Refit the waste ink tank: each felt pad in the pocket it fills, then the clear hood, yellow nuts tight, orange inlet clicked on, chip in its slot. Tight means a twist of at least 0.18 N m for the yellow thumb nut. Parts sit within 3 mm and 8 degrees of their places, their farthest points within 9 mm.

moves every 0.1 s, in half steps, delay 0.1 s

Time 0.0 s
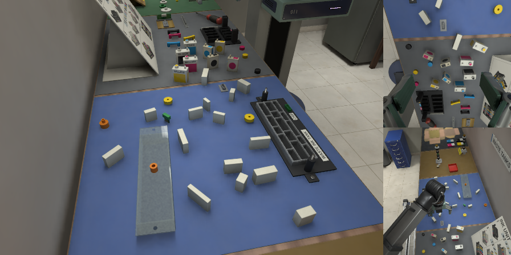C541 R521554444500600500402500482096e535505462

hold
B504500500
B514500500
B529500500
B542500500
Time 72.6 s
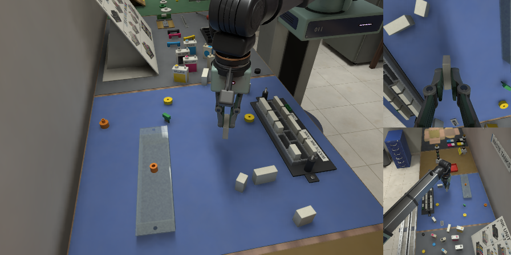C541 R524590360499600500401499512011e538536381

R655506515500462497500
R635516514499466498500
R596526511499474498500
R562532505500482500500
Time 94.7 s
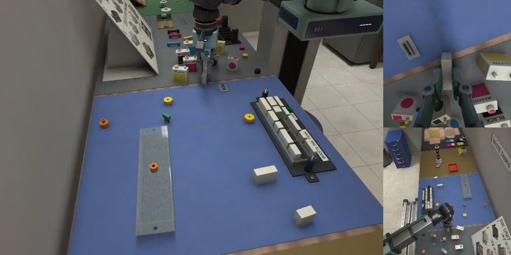C541 R512604442500600501401500516015e532549456

R552416413500490500500
R570444385500486500500
R582474365499484498500
R588490357499484498500
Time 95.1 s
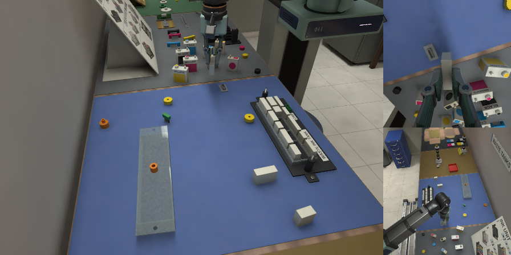C541 R519591430499600501401499512015e538538446

R591496354499484498500
R591500354499484498500
R590500353499484498500
R590500353499484498500
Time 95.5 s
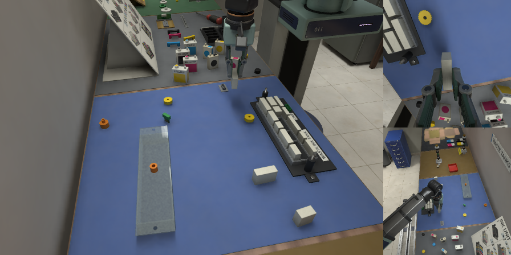C541 R533590407500600501400500503015e549536426

R590500353500484500500
R591500354500484500500
R591500354498484501500
R590502358497484500500
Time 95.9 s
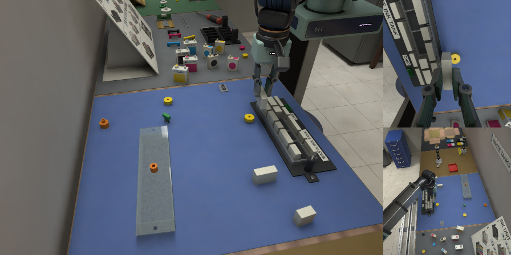C541 R547590384500600501400500494015e560536405

R580508372499484498500
R569516389499486498500
R549526422
R531530450499494498500
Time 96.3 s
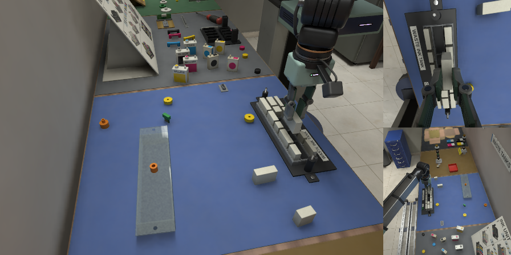C541 R559590365500600500401500486015e571537385

R516524476
hold
R502504496500498500500
hold
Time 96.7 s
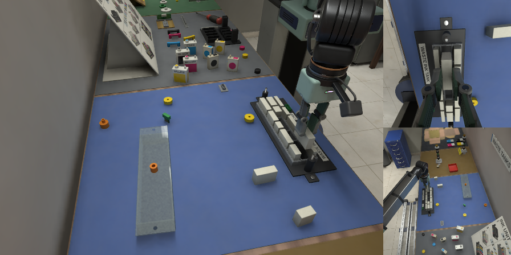C541 R564595357500600500401500483015e574540379

hold
R500500500
R500502500
R500512500
R501522502
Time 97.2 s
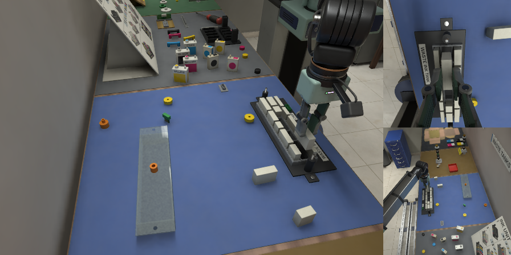C541 R564595356500600500402500482015e574540379

R501532502
R500536500
R500534500
R500528500
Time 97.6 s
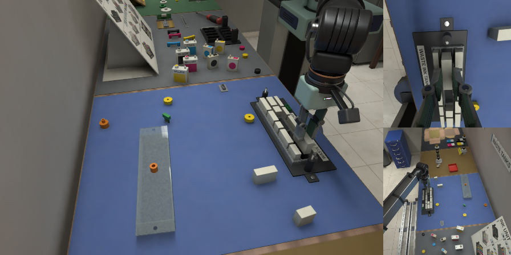C541 R564599356500600500402500482015e574544379

R500520500
R500514500500500500511
hold
hold
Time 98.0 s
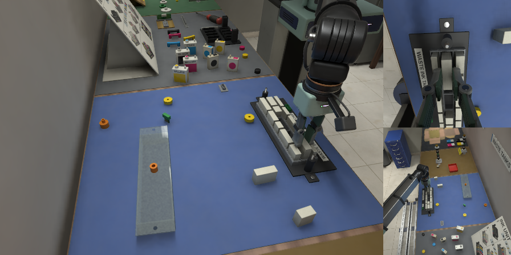C541 R564602356500600500402500482015e574547379

hold
hold
hold
R500488500
R502478499
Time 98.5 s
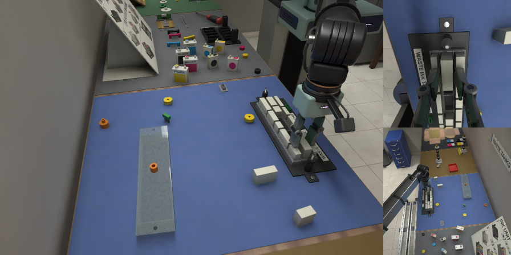C541 R564603356500600500402500482026e574548379

R502476499
R502482499500500500481
R499492498
R500500500
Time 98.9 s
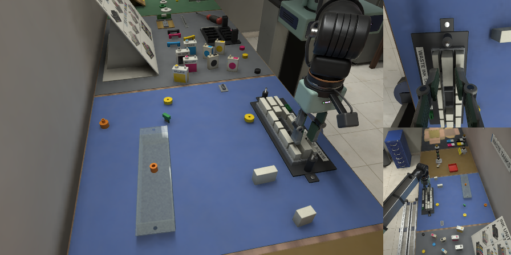C541 R564600356500600500402500482026e574545379

R500506500
R500512500
R500518500
R500522500
